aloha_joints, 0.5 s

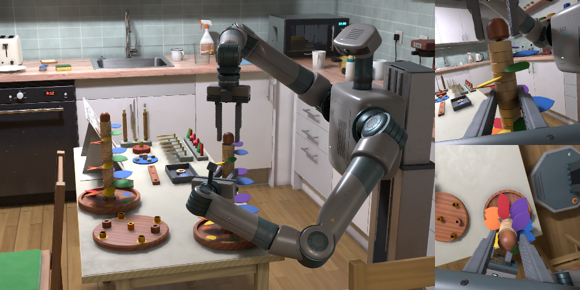R joints 125 2 -100 84 -55 86 9, 531 104 338, 0 0 -100, -93 37 0, 45. L joints 44 32 -30 88 138 -91 -68, 532 105 222, -46 -89 0, -89 46 0, 39. Torso joints 568. Base. Camera 866 1934 868, -16 -95 -29, -99 16 0
[0.773, 0.557, -0.532, 1.528, 2.409, -1.593, -1.179, 0.30, 2.174, 0.035, -1.750, 1.465, -0.959, 1.497, 0.165, 0.36, 0.568, 0.000, 0.000, 0.000]

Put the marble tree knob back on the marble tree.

[0.774, 0.557, -0.532, 1.527, 2.408, -1.594, -1.179, 0.21, 2.059, 0.045, -1.586, 1.465, -1.094, 1.621, -1.004, 0.36, 0.568, 0.000, 0.000, 0.000]
